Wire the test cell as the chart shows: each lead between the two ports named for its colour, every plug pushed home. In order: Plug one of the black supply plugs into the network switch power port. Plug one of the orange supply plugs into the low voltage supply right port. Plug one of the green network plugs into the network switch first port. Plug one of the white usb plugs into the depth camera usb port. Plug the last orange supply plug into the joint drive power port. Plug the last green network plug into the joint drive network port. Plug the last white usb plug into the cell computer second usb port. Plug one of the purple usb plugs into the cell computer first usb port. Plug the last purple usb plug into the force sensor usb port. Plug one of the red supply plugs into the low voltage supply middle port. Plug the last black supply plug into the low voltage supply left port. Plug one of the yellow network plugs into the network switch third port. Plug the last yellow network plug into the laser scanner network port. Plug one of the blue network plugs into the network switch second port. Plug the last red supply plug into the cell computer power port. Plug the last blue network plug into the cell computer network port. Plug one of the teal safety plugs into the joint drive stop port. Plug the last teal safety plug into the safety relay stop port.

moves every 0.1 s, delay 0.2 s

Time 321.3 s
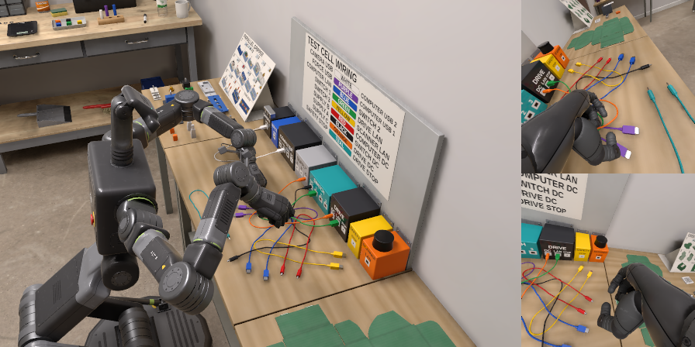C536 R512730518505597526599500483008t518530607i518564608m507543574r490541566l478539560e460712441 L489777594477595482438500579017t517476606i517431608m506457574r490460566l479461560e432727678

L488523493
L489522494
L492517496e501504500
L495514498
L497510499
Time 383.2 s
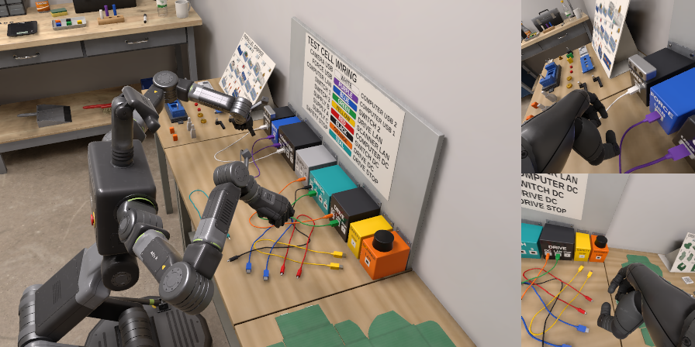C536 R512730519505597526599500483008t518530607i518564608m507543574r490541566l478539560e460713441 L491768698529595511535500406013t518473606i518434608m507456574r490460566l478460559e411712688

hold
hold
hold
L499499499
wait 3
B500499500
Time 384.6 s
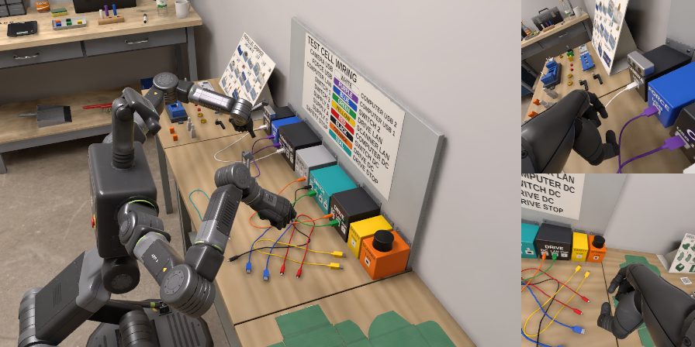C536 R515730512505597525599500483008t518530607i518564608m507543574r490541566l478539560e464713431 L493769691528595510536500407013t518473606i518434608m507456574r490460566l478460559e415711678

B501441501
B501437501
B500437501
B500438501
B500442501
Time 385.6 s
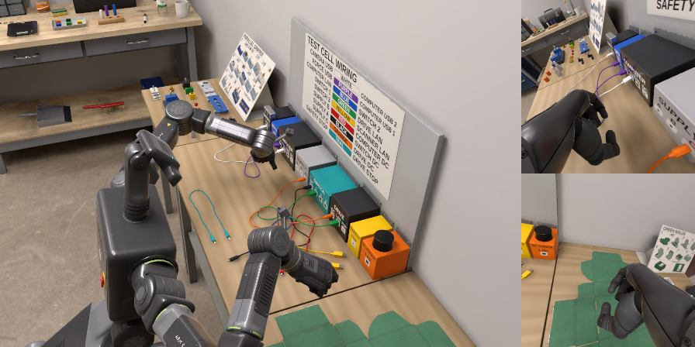C536 R536730456504596526599500484008t518530607i518564608m507543574r490541566l478539560e485713378 L513768635528595511536501407013t518473606i518434608m507456574r490460566l478460559e434712624

hold
hold
hold
hold
hold
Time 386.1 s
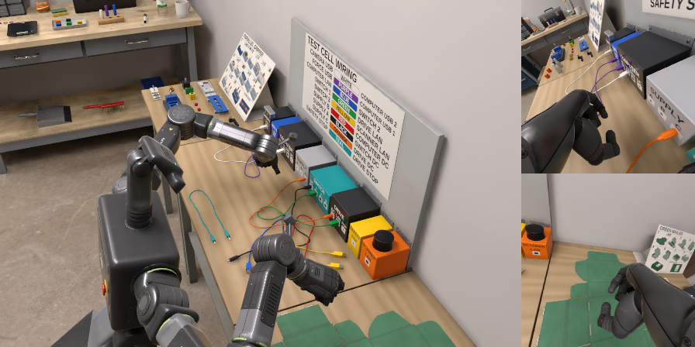C536 R537730454505597525599500484008t518530607i518564608m507543574r490541566l478539560e486713375 L514769632528595511536500407013t518473606i518434608m507456574r490460566l478460559e435712622

hold
hold
hold
L500500495500503500500
L501500488500508501500t500496499i500504499m500500499r500500499l501500499
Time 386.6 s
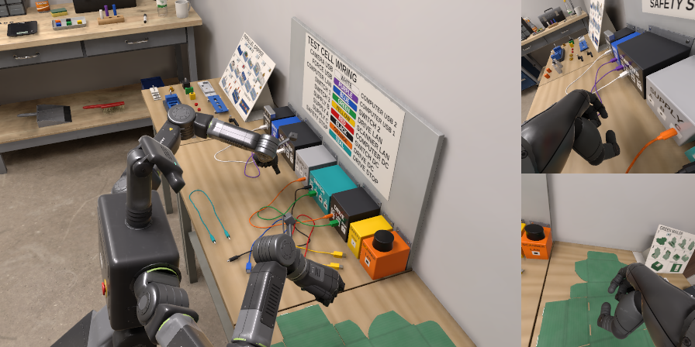C536 R537730453504597526599500484008t518530607i518564608m507543574r490541566l478539560e486713375 L515768632528595511536500407013t518473606i518434608m507456574r490460566l478460559e435711622

L503500479500513501500t500499500i500501500m499500500r499500500l501501500
L504501473499517501500t500496499i500504499m500500499r500500499
L505502469499520502500t500501501i500499501m500500501r500500501
L505502468500521502500e499498501
L506501468500521502500e500495498
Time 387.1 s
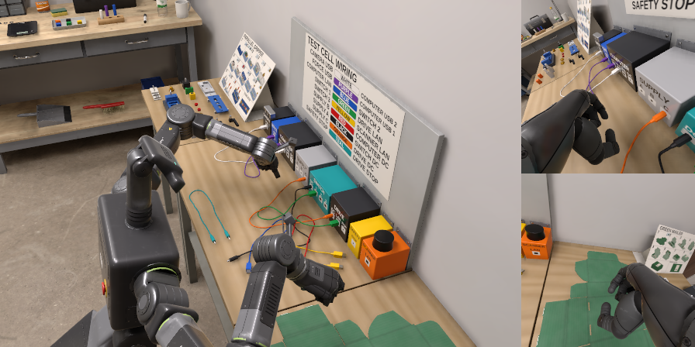C536 R537730453504597526599500484008t518530607i518564608m507543574r490541566l478539560e486713375 L516769623528596505518500402008t518470606i518436607m506457574r490460566l479461559e434712622

L505501468500521502500
L505502468500521502500
L505502468500521501500
L505502468500520501500
L505501468500520502500
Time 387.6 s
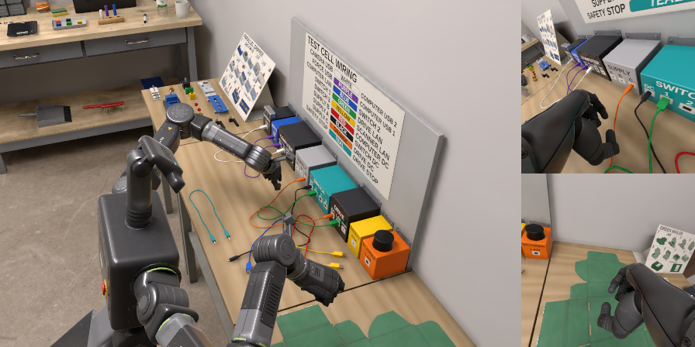C536 R537730453504597526599500484008t518530607i518564608m507543574r490541566l478539560e486713375 L519771607525597496482501402011t518471607i518435608m506457575r490460566l479461559e435711621

L506501468500520502500e505498497
L506502468500520502500e507497496
L505502468501521501500e507497496
L505502468501521501500
L505501468501520501500
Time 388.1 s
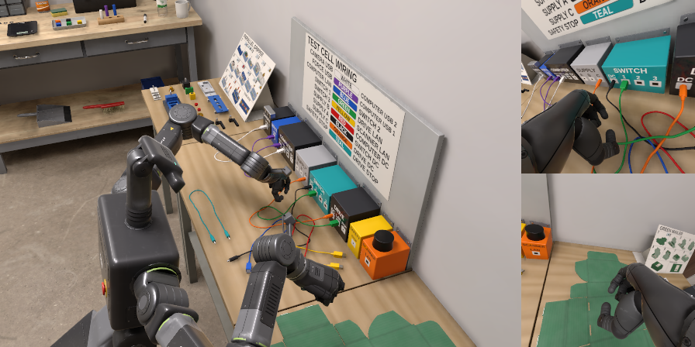C536 R537730453504597526599500484008t518530607i518564608m507543574r490541566l478539560e486713375 L523772591519598489450500413011t518471607i518435608m506457575r490460566l479461559e438710620

L505501468501520501500
L505502468501521501500
L506502468501520501500e510499495
L506501468501520501500e513498492
L506501467501521501500e512496492
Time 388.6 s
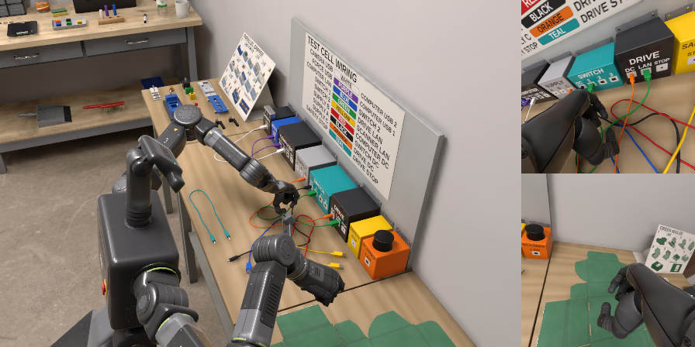C536 R537730453504597526599500484008t518530607i518564608m507543574r490541566l478539560e486713375 L525773575512598486423500436011t518471607i518435608m506457575r490460566l479461559e443710617

L505501468501521501500
L505501468501520500500
L505502468502520500500
L505502468502520500500
L505501468501520500500
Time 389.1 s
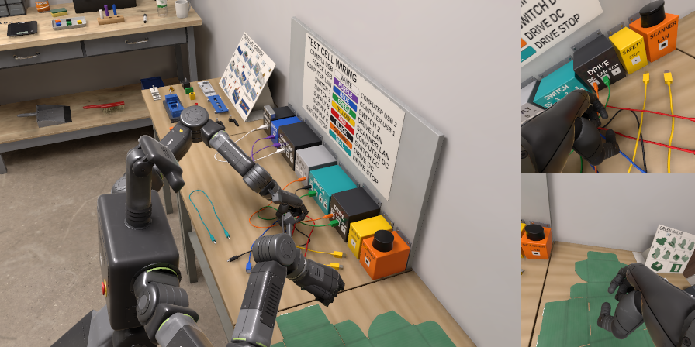C536 R537730453504597526599500484008t518530607i518564608m507543574r490541566l478539560e486713375 L528774558506599485406500467011t518471607i518435608m506457575r490460566l479461559e449710613

L505501467501521500500e516499487
L506501468502521500500
L505502468502520500500
L505502468501520500500
L505502469501519500500
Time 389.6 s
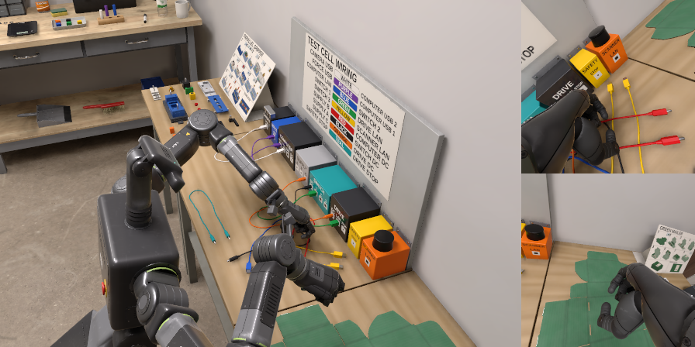C536 R537730453504597526599500484008t518530607i518564608m507543574r490541566l478539560e486713375 L532776542500599488400500501011t518471607i518435608m506457575r490460567l479461559e457710607

L504500475501516499500
L502500482501511499500e510501490
L500499491500506499500e505498494
L499499497
hold
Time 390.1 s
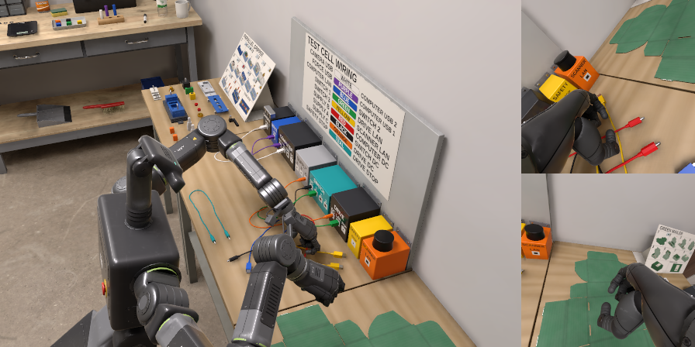C536 R537730453504597526599500484008t518530607i518564608m507543574r490541566l478539560e486713375 L534777530497599490404500528011t518471607i518435608m506457575r490460567l479461559e463711601

hold
hold
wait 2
L499499502
hold
hold
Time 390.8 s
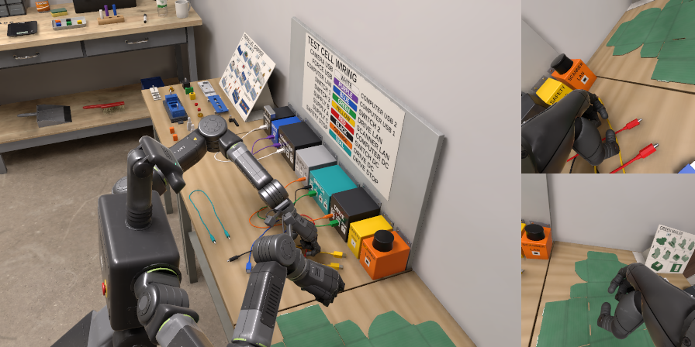C536 R537730453504597526599500484008t518530607i518564608m507543574r490541566l478539560e486713375 L534777529497599490404500528011t518471607i518435608m506457575r490460567l479461559e463710602

hold
L498504498t500497500i500503500
L497509495t500495498i500505498m500500499r500500499
L495517490500501500500t500498500i500502500
L495521488t500496498i501505498m500500499
L495523488t501490496i502510495m500500497r500500497l500500498
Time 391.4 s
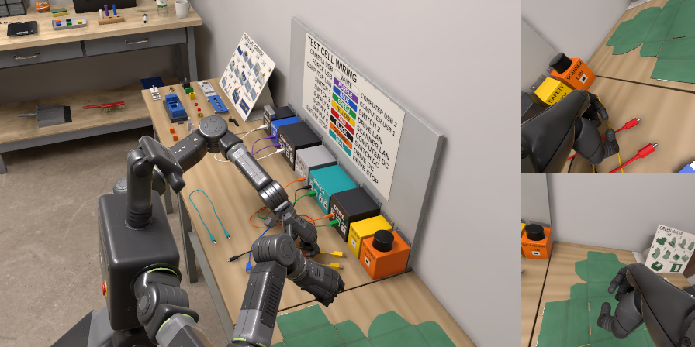C536 R537730453504597526599500484008t518530607i518564608m507543574r490541566l478539560e486713375 L534779528497599490404500528006t518468606i518438607m506457574r490460566l479461559e464712601

L496520491t500501500i500501500m500500501r500499500l500499500
L497516494i499496502r500500501l500500501
L498512497t499506503
L498508499
L499505500e502500497
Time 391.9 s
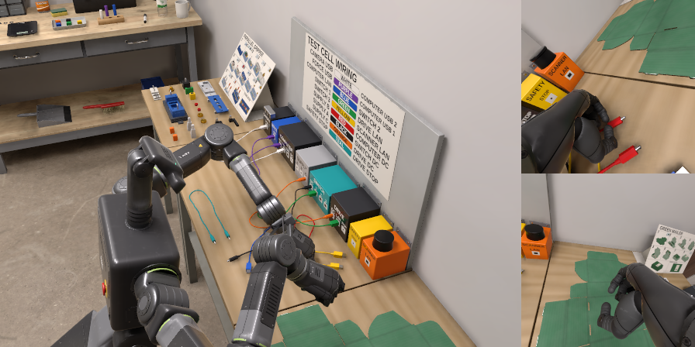C536 R537730453504597526599500484008t518530607i518564608m507543574r490541566l478539560e486713375 L532789523497599490404500529004t518467605i518440607m506457574r490460566l479461559e468718599

L499502500e501498498
L499500500501501500500
hold
Lt500497500i500502500
Lt500495500i500504500
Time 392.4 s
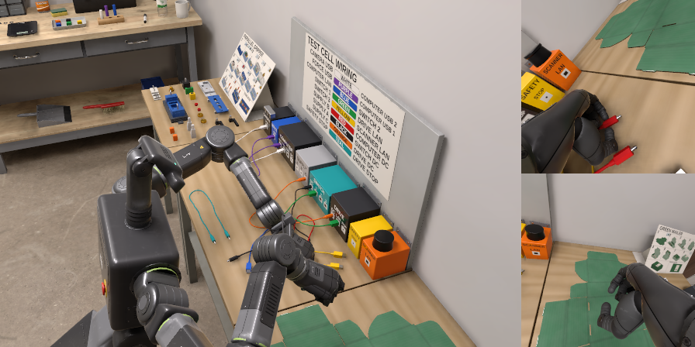C536 R537730453504597526599500484008t518530607i518564608m507543574r490541566l478539560e486713375 L532791523497600490405500530005t517468606i518438607m506457575r490460566l479461560e468718598

hold
Li500504500
Lt501495497i501507497m500500498r500500499l500499499
Lt502487491i503514491m500500497r500500497l501500497
Lt503480486i504519486m500500497
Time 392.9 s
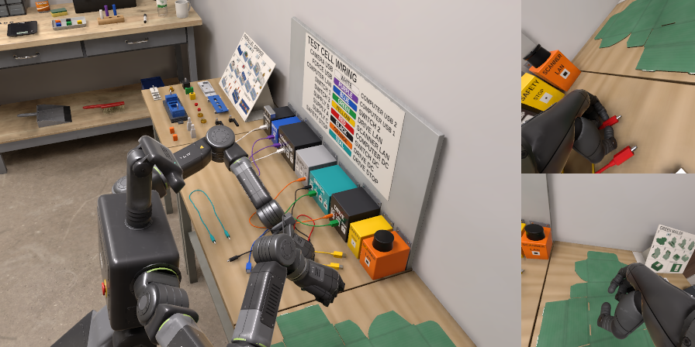C536 R537730453504597526599500484008t518530607i518564608m507543574r490541566l478539560e486713375 L532791523497600491405500530001t517464606i518441608m506457574r490460566l479461560e468718598

L499498501t503481488i504518488m500500497r500500497l501500497
L499496501t503481489i504519488m500500497r500500497l501500497
L499490500t503482490m500500497r500500497
L499485500m500500497r500500497l500500498
L499478500t503482489m500500497r500500497l500500498
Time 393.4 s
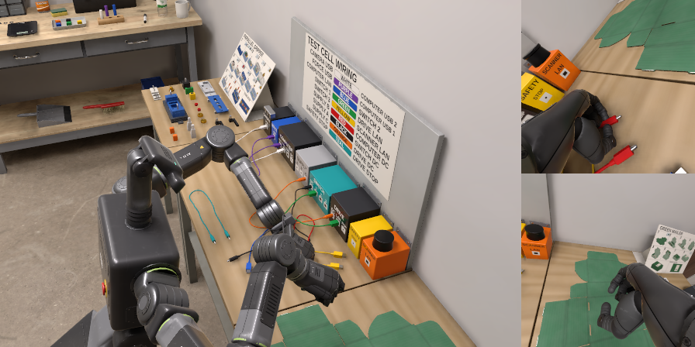C536 R537730453504597526599500484008t518530607i518564608m507543574r490541566l478539560e486713375 L532791523497600491405500530000t517462604i519442607m507457569r490460562l479461555e468718598

L499473501
L499475501m500500497r500499498l500499498
L499482501
L499490500
Lm500499498r499499499l500499499
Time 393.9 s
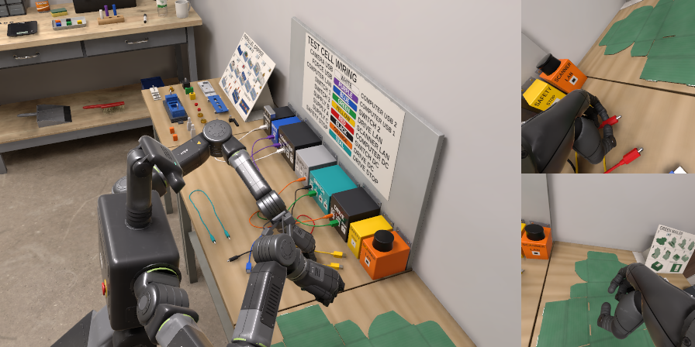C536 R537730453504597526599500484008t518530607i518564608m507543574r490541566l478539560e486713375 L532781523497600491405500530000t517462605i518442607m507456565r490460558l479460552e466712599

hold
hold
L498497506500496500500r500499499l500499499
L497495513500492501500
L496491523499487502500e490491508
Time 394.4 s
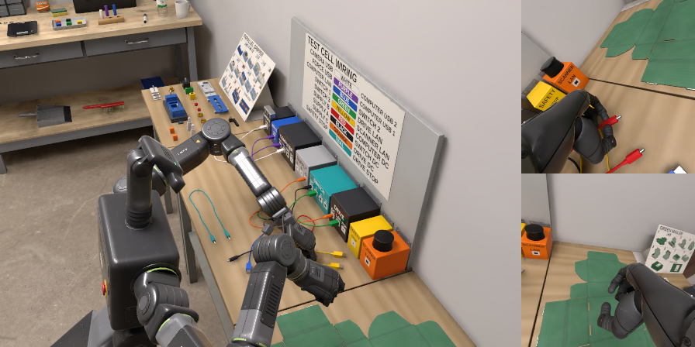C536 R537730453504597526599500484008t518530607i518564608m507543574r490541566l478539560e486713375 L532779523497600491404500530000t517462605i518442607m507456563r490459557l478459551e466712599

L495489529499483503500m500499500r500498499
L494488533499480503500
L494487534499480503500
L495487534499480503500
L495487534499480503500e484490509
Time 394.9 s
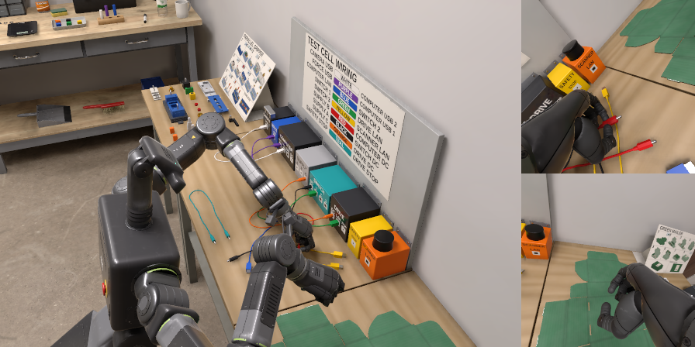C536 R537730453504597526599500484008t518530607i518564608m507543574r490541566l478539560e486713375 L530775535496599488400496504000t517462605i518442607m507455563r490457556l478458550e459708604

L494488534499480503500e486491508
L494488534499479503500e486492508
L494489534498479503500e486495509
L495488535498480503500e486494508
L495487535498480503500e485493508
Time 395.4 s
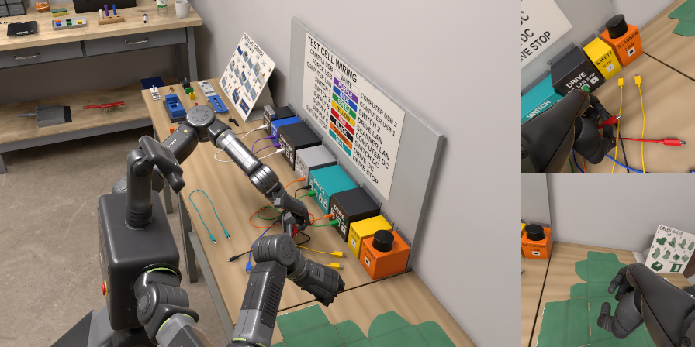C536 R537730453504597526599500484008t518530607i518564608m507543574r490541566l478539560e486713375 L528769552496599484405491470000t517462605i518442607m507455563r490457556l478458550e452704609

L494488534498480503500
L494488534497479502500
L494488534497480502500
L494490534497480501500
L494494533498480501500e489497505
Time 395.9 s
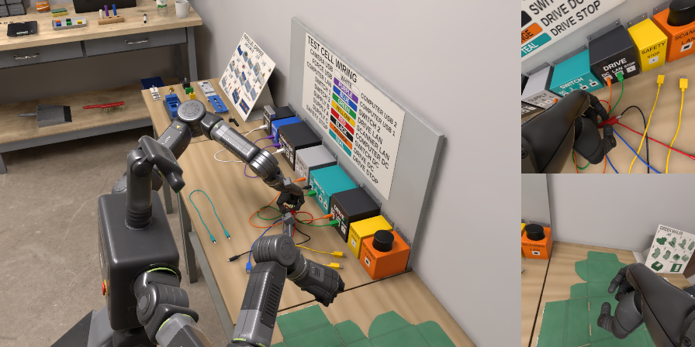C536 R537730453504597526599500484008t518530607i518564608m507543574r490541566l478539560e486713375 L526764568498598478422485440000t517462605i518442607m507455563r490457556l478458550e444702614

L494499534497479501500
L495504535497479502500
L495508534497480501500
L495509534497480501500
L494509534497480500500
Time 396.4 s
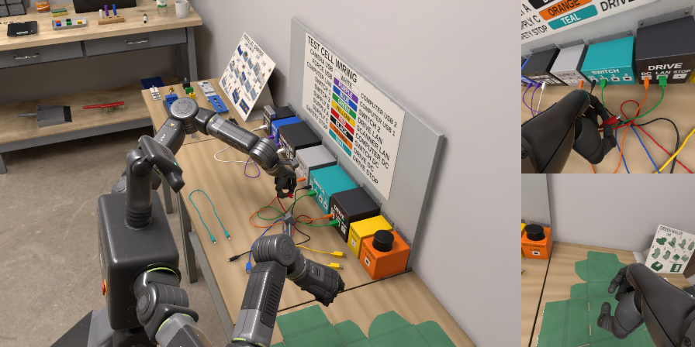C536 R537730453504597526599500484008t518530607i518564608m507543574r490541566l478539560e486713375 L524763585504596473448479417000t517462605i518442607m507455563r490457556l478458550e439703617

L494509534497480500500t503482490i504519486e493505505
L494509534497480500500e493502504
L495508534497479500500e494504504
L494508533497479499500e494507505
L494510533497479499500e495509505
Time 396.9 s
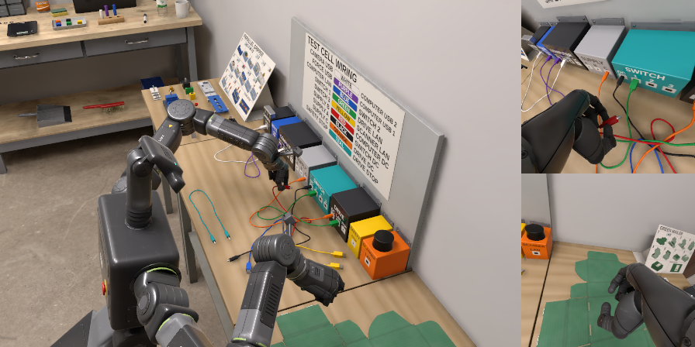C536 R537730453504597526599500484008t518530607i518564608m507543574r490541566l478539560e486713375 L522768602513595471479474406000t517462605i519442607m507455563r490457556l478458550e435706620

L495508533498480499500e496507504
L494509533497480499500e497506503
L494509533497480499500
L494509533497479498500
L497508532498481498500
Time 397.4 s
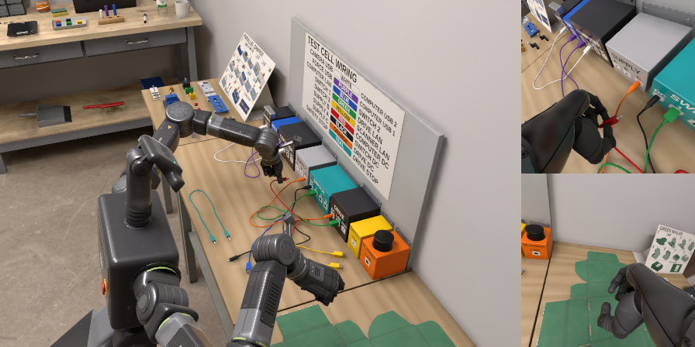C536 R537730453504597526599500484008t518530607i518564608m507543574r490541566l478539560e486713375 L520773618525593473512469406000t517462605i519442607m507455563r490457556l478458550e433710622

L500509529499483498500
L508510523499488499500
L516510516
L523510511500498500500
L524510509e526507489
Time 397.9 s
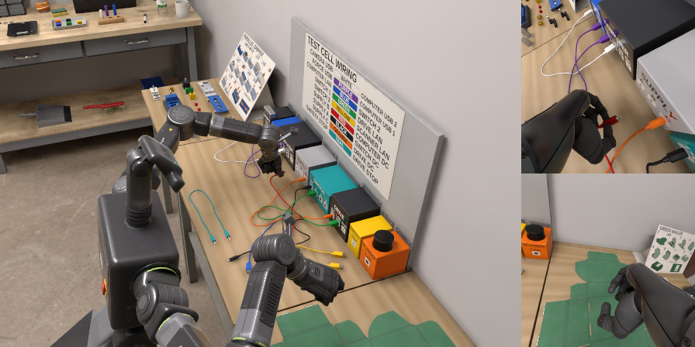C536 R537730453504597526599500484008t518530607i518564608m507543574r490541566l478539560e486713375 L521778632534591477536465414000t517462605i519442607m507455563r490457556l478458550e437714621

L520508507e522504489
L513505505
L507501502
hold
hold
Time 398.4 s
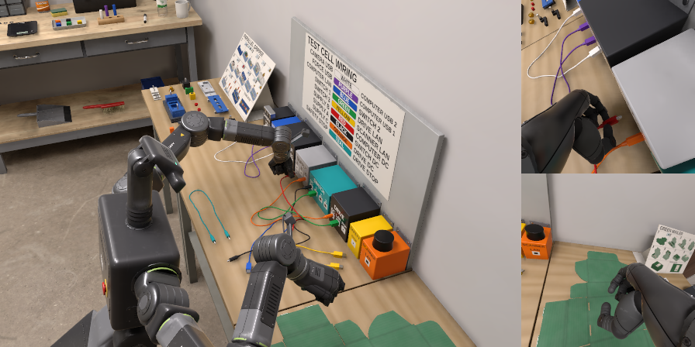C536 R537730453504597526599500484008t518530607i518564608m507543574r490541566l478539560e486713375 L531783636534591478537465414000t517462605i519442607m507455563r490457556l478458550e446716617

hold
hold
L500500501499500502500
L503500502498500504500
L506500503498501506500
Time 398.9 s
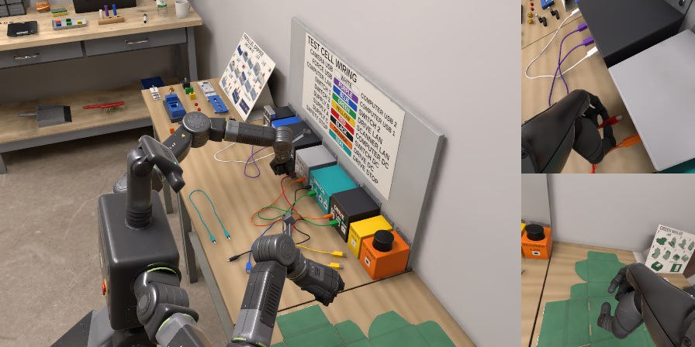C536 R537730453504597526599500484008t518530607i518564608m507543574r490541566l478539560e486713375 L531783636534591478537465414000t517462605i519442607m507455563r490457556l478458550e447716617

L507500503497501507500t504482490i504520486
L506499502
L505499501499500502500
L503499501
L502499502
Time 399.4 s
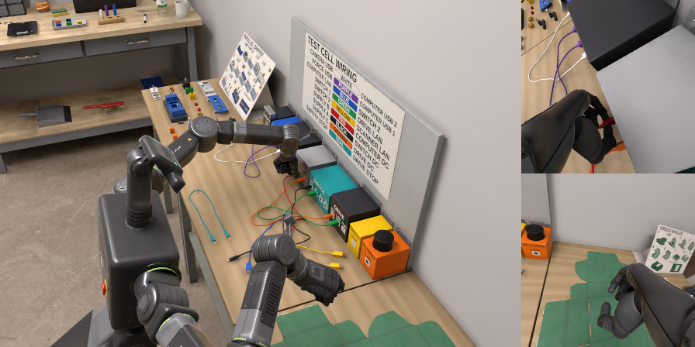C536 R537730453504597526599500484008t518530607i518564608m507543574r490541566l478539560e486713375 L534783637525593474540465415000t518463605i519443607m507455563r490457556l478458550e455719612

hold
L501499501500500500500
hold
hold
L502499501500499500500
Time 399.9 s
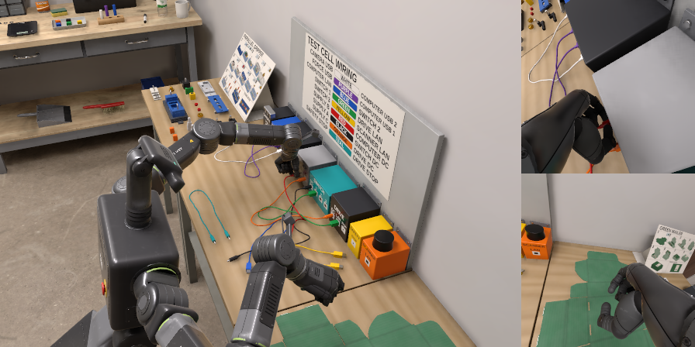C536 R537730453504597526599500484008t518530607i518564608m507543574r490541566l478539560e486713375 L534783637525593474540465415000t517463605i519443607m507455563r490457556l478458550e456719611

L503499501500498500500
L506499501500497500500
L507499501500496499500
L508498501
L508498502
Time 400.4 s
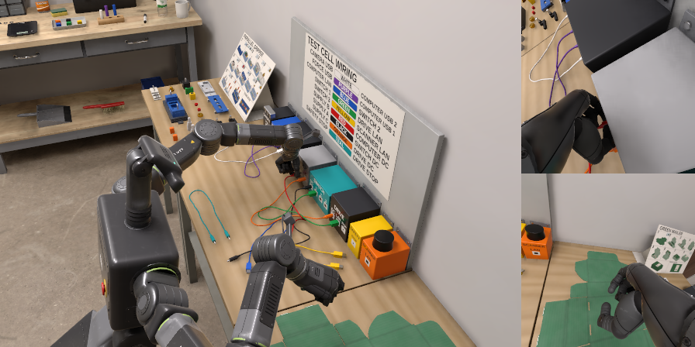C536 R537730453504597526599500484008t518530607i518564608m507543574r490541566l478539560e486713375 L535783637525593474542466416000t516462605i519443607m507455563r490457556l478458550e458720609

L508498502
L507499503500500500500
Lt506482488i504519487
hold
hold
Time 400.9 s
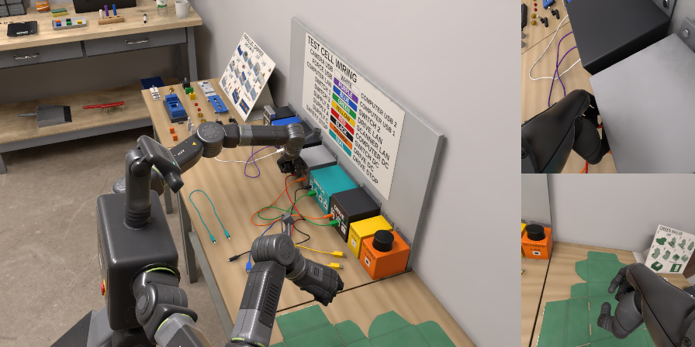C536 R537730453505597526599500484008t518530607i518564608m507543574r490541566l478539560e486713375 L537783638526593475544465417000t514462604i519443607m507455563r490457556l478458550e460721608

L502499501
L500499500
L498499500
L496499499
L496499499
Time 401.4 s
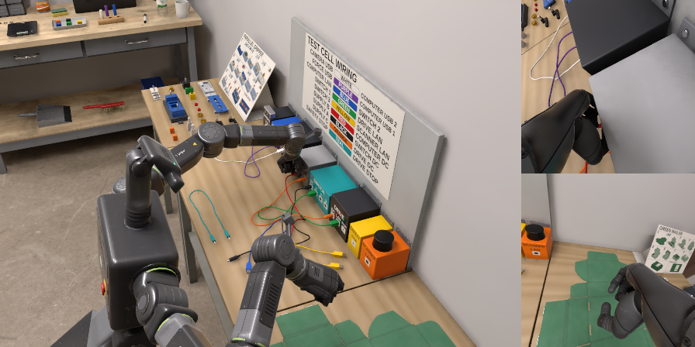C536 R537730453504597526599500484008t518530607i518564608m507543574r490541566l478539560e486713375 L537783638526593475544465417000t515462604i519442607m507455563r490457556l478458550e459720608

hold
hold
L497499500
hold
L499499500
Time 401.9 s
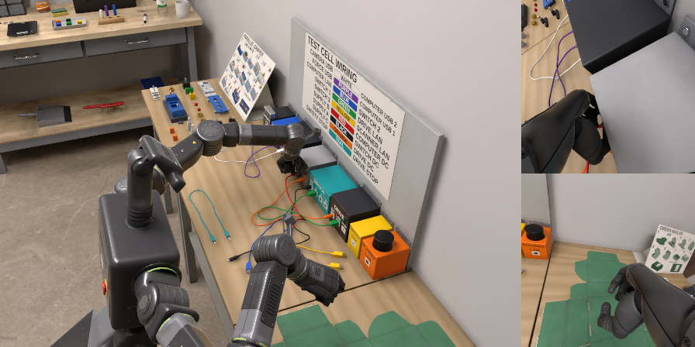C536 R537730453504597526599500484008t518530607i518564608m507543574r490541566l478539560e486713375 L536783638526593475544465417000t516462604i519443607m507455563r490457556l478458550e458720609

L500499501
L501499502
L502499502t503486492i503515491
Lt502495498i501506498
Lt501500500i501500500
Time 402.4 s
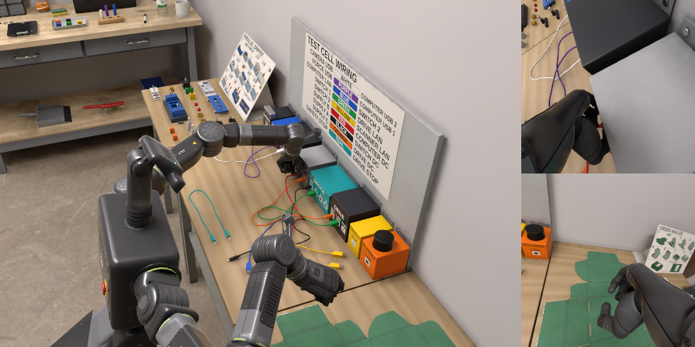C536 R537730453504597526599500484008t518530607i518564608m507543574r490541566l478539560e486713375 L536783638526593475544465417000t515462604i519443607m507455563r490457556l478458550e459721608

Lt501501500i500499500
Lt501501500i500498499
Lt501502500i499498499
Lt501504500i500497499
Lt501504500i500497500
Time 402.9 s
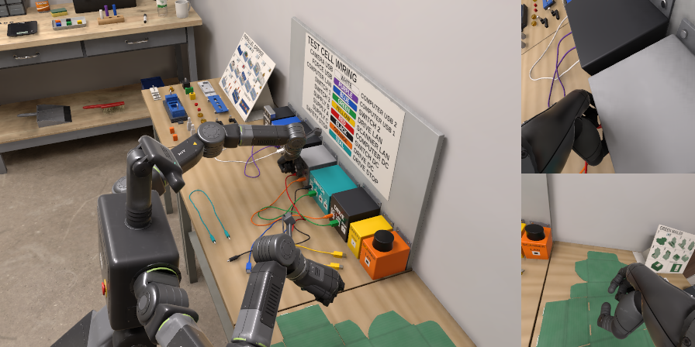C536 R537730453504597526599500484008t518530607i518564608m507543574r490541566l478539560e486713375 L537783638526593475544465417003t515465605i519440607m507455563r490457556l478458550e459721608

Li500498500
Lt501501501i500499501m500501505r500501502l500501501
Lt501501501i499499501m500501506r500502506l501502505
L497495499m500500506r500502504l500502504
L494491498t501501501m500500506r500501507l501501506
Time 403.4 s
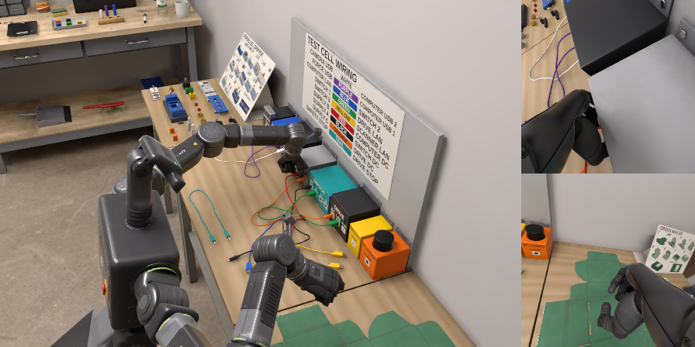C536 R537730453504597526599500484008t518530607i518564608m507543574r490541566l478539560e486713375 L537783638526593475544465417008t516469605i518437607m507456567r490458558l478459552e459721608

L488485496502500500500m500501505r500501505
L481481493504500501500r500501505l501500504e480479511
L470479488510499502500r500500502l500500502
L462480483515499503500m500500501r500500501
L457482481518499504500
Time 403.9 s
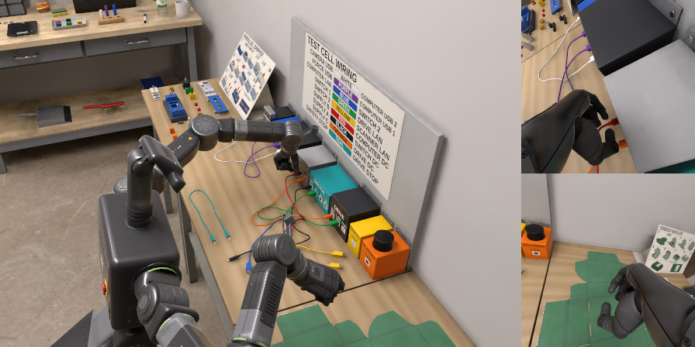C536 R537730453504597526599500484008t518530607i518564608m507543574r490541566l478539560e486713375 L530776636525595481545471415008t517470606i518436608m507457573r490460566l479461559e451713613

L456483481518499505500
L463486484515499504500
L473489488511500503500
L485494494506500502500e495491499
Le500495498
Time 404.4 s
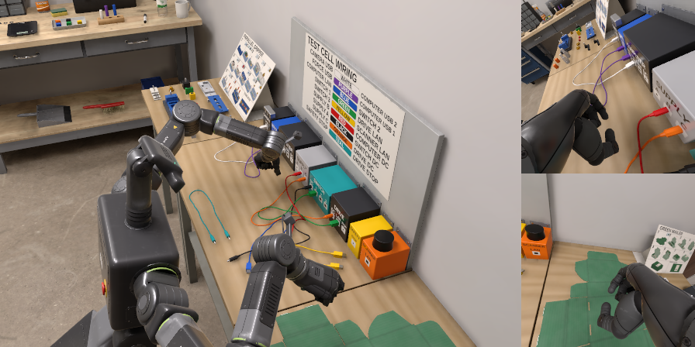C536 R537730453504597526599500484008t518530607i518564608m507543574r490541566l478539560e486713375 L512769629520598507546497411008t517470606i518436608m507457574r490460566l478461559e439705617

hold
hold
hold
hold
hold
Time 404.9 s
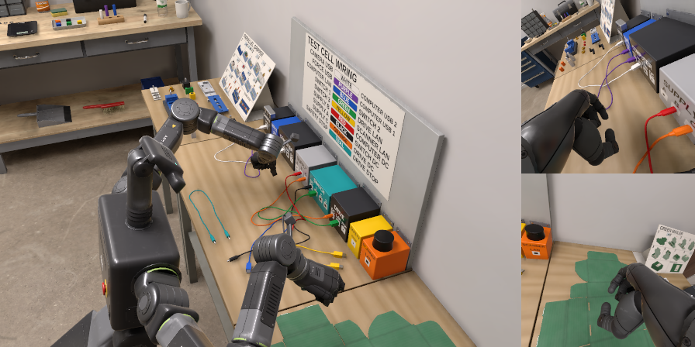C536 R537730453504597526599500484008t518530607i518564608m507543574r490541566l478539560e486713375 L511769628519598509546500411008t517470606i518436608m507457574r490460566l478461559e439703617

hold
L499499499
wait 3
L498499497500503500500t500501500i500499500
L497500492500508500500
L495500487500514500500t500501500
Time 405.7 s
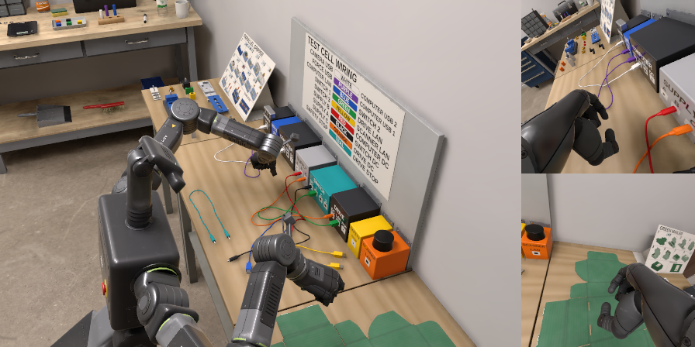C536 R537730453504597526599500484008t518530607i518564608m507543574r490541566l478539560e486713375 L510769628519598509545500411009t517470606i518436608m507457574r490460566l478461559e438703617

L493501483500518501500
L493501480500520501500e485507509
L493501479500521501500e483508510
L493502480500521501500
L494501480500522501500
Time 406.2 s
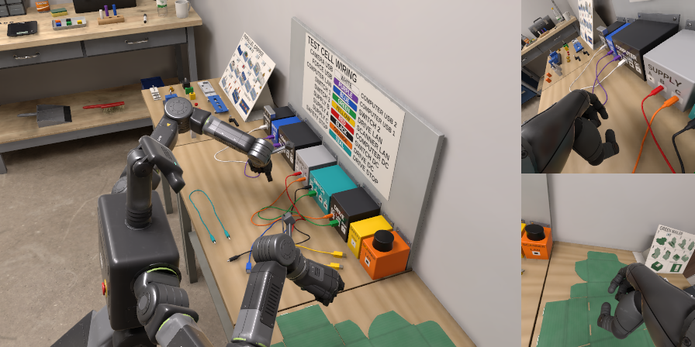C536 R537730453504597526599500484008t518530607i518564608m507543574r490541566l478539560e486713375 L508770619519598504518500402010t517471606i518435608m507456574r490460566l478461559e432705621

L494501480499521500500
L494501479499521500500
L493501480500521501500
L493501480500521501500
L493501479500521501500e486502504
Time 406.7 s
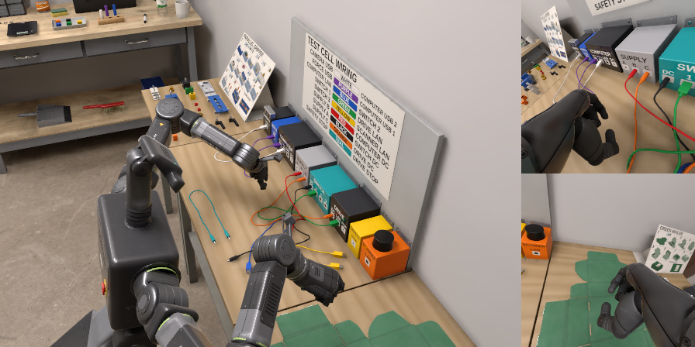C536 R537730453504597526599500484008t518530607i518564608m507543574r490541566l478539560e486713375 L505771609518598497481500402010t517471606i518435608m507456574r490460566l478461559e424707624

L494501479500522500500e485502504
L494501479500522500500e487503503
L494501480500521501500e487504504
L493502480500521501500e488504503
L494502480500521501500
